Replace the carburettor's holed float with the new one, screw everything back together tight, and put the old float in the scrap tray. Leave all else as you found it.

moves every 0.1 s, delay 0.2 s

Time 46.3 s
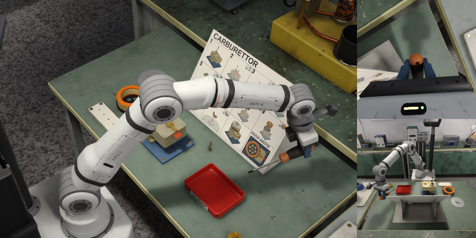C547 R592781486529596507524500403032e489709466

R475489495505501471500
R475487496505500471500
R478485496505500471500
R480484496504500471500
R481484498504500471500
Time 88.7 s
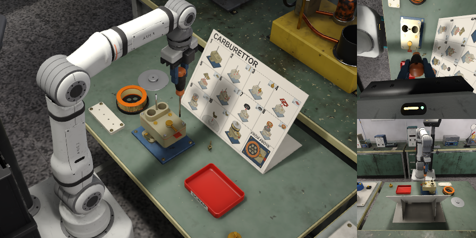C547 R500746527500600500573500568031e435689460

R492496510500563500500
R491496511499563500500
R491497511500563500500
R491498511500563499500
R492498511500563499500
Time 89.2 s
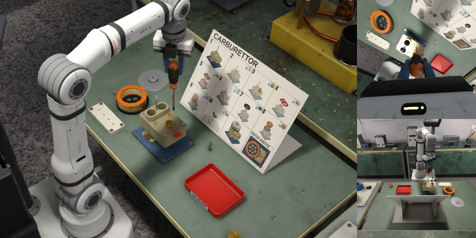C547 R495744532500600500594500466031e435689462

R491498511500563500500
R492499511500563500500
R491499511500563500500
R491500511500563500500
R491501511500563500500
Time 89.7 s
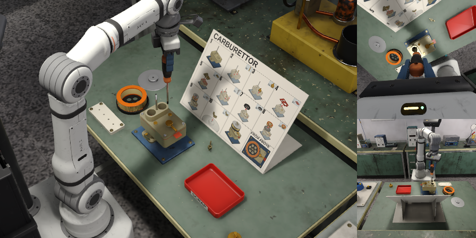C547 R491743537500600500514500401031e435689463

R492503510500563500500
R492504510500563499500
R492505510500563499500
R492506509500562500500
R494510507500559500500
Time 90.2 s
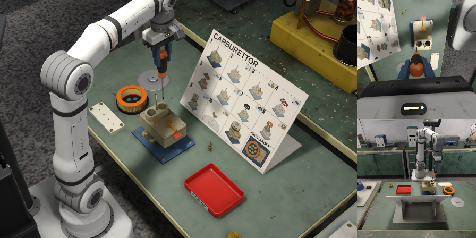C547 R487744543500600500419500442031e436689465

R495512505500553500500
R497508503500534500500
R499503501500514500500
hold
hold
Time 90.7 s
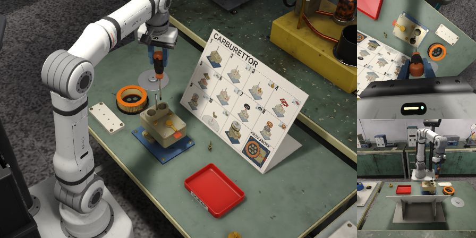C547 R484748546500600500404500529031e436689466

R500505500
R499509500
R499512500
R500510499500496500500
R501506499500476500500
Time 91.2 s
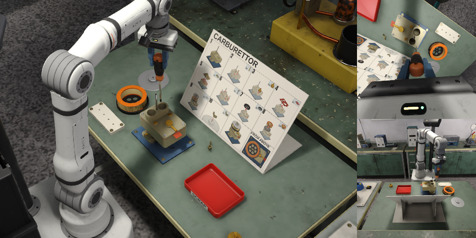C547 R484751546500600500405500530031e436689466

R502504500500452500500
R502504500499438500500
R503504500500435500500
R503504500500435500500
R503504501500434500500
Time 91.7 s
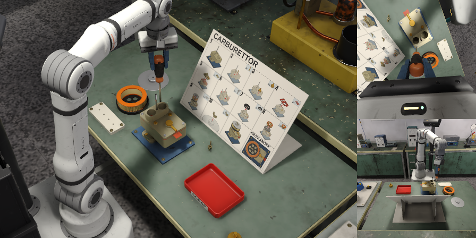C547 R484752546500600500406500467031e436689466

R502503502499434500500
R502503502500435500500
R502503502500435500500
R501503502500435500500
R501503503500435500500
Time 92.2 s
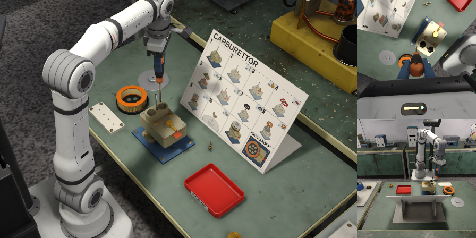C547 R485752546500600500488500401031e437690467

R500503503500435500500
R500503502500434500500
R499503502500434500500
R499503501500435500500
R499503501500435500500
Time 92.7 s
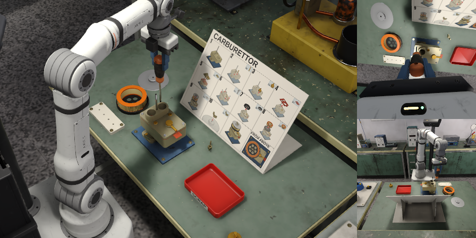C547 R484752547500600500590500457031e437690468

R499503501500435500500
R499503501500435500500
R499503500500434500500
R499503499501434500500
R499503499501435500500
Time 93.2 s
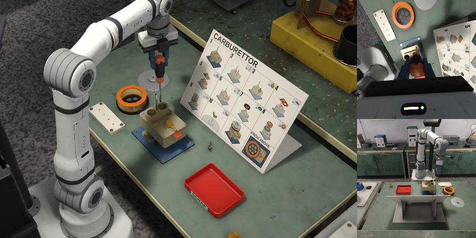C547 R484752548500600500585500553031e437690468

R499503499500435500500
R499503499500435500500
R500503498500434500500
R500503498500434501500
R501503499500439501500
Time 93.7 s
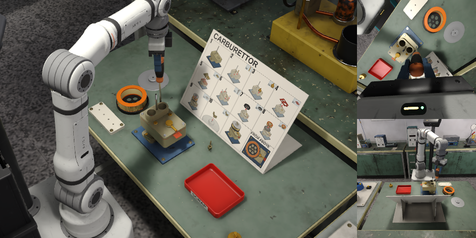C547 R483752547500600500490500599031e436690467

R500503499500460500500
R500503500500483500500
R500503500
hold
hold
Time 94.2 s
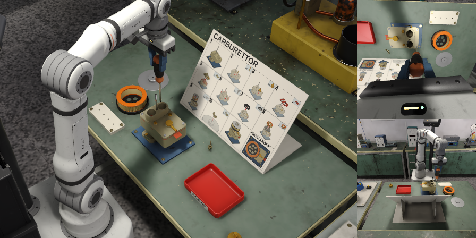C547 R483752546500600500428500570031e436689466

R500499500
R500496500500504500500
R500496501500524500500
R500497501500546500500
R500499502499559500500
R500499502499562500500
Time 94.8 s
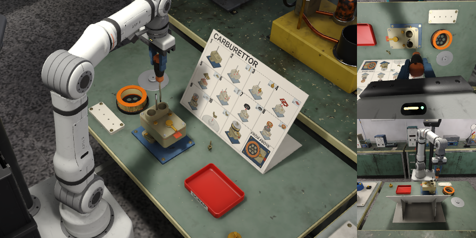C547 R483751546500600500437500577031e436689466

R500500502500562499500
R501500502500562499500
R501500501500562499500
R501500501500562500500
R501500501500562500500
